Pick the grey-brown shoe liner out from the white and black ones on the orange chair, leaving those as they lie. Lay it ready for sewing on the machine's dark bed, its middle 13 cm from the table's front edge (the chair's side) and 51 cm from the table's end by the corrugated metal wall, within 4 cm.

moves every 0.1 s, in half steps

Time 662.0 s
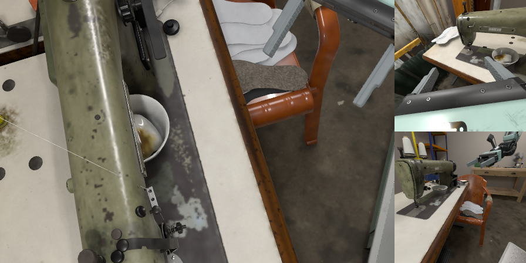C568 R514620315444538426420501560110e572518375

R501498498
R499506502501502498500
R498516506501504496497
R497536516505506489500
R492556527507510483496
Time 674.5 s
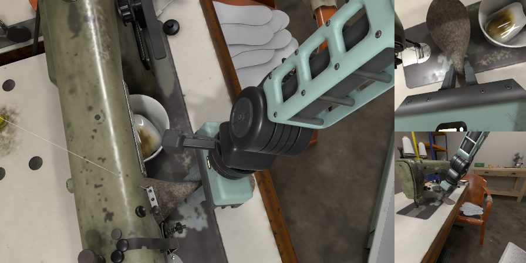C568 R471670294448584487479503598020e554553313

R494520500
R498514499
hold
hold
hold
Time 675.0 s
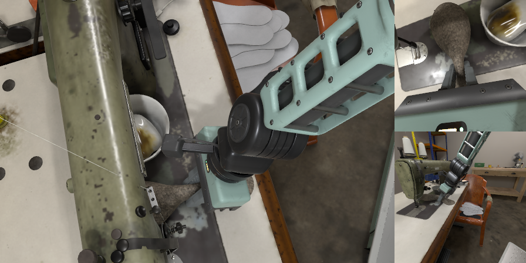C568 R471672294448584486479503598020e553556312

R500500500499500502525
hold
hold
hold
hold
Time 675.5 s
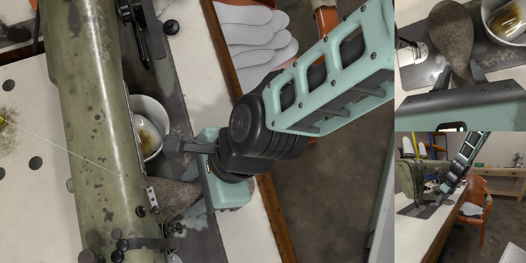C568 R471672294447584486479503598046e554556311

R499500502502502501497
hold
R499500502500500500509
hold
hold
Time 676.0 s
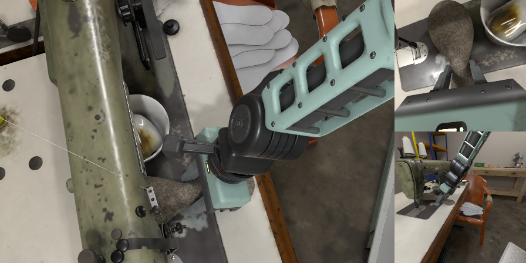C568 R471672294447584487479503598043e554556311

R500498500500500500535
hold
R499492504
R504486501
R510472503
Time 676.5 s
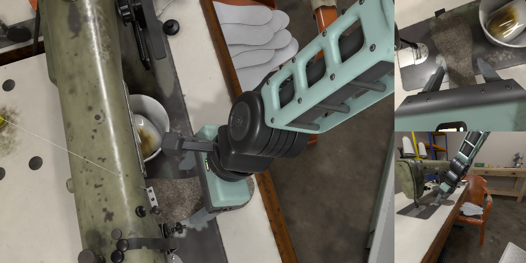C568 R471671294447584487480503598078e554555312

R518456503
R529442507
R545436509
R553440512
R552446514
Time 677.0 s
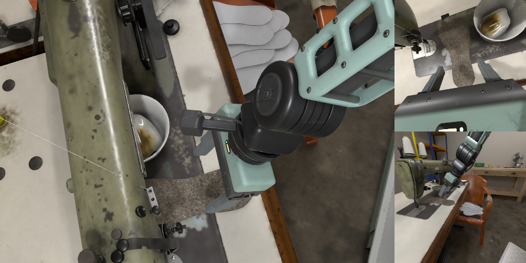C568 R480657296447584486479503598078e562542314

R543460511
R530472505
R517484505
hold
hold
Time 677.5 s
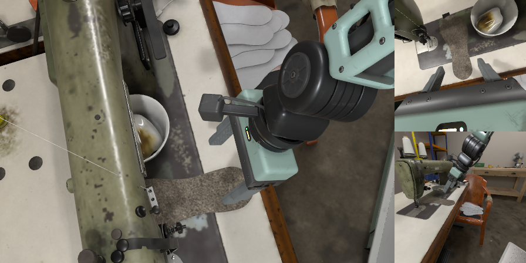C568 R485653298447584487479503598078e568536314

hold
hold
hold
R502498499
hold
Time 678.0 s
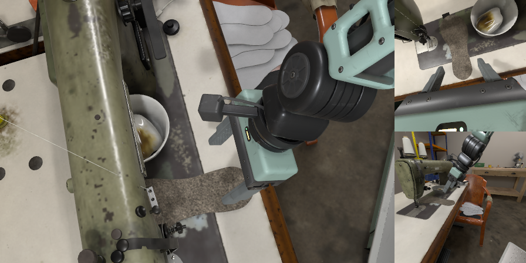C568 R485653298447584487479503598078e568536314

hold
hold
hold
hold
hold
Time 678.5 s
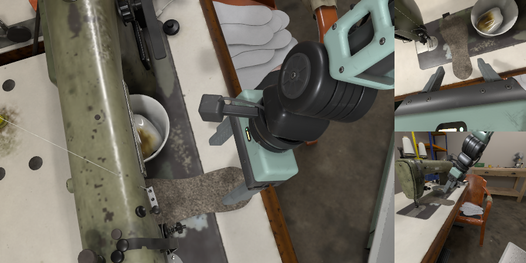C568 R485653298447584487479503598078e568536314

done
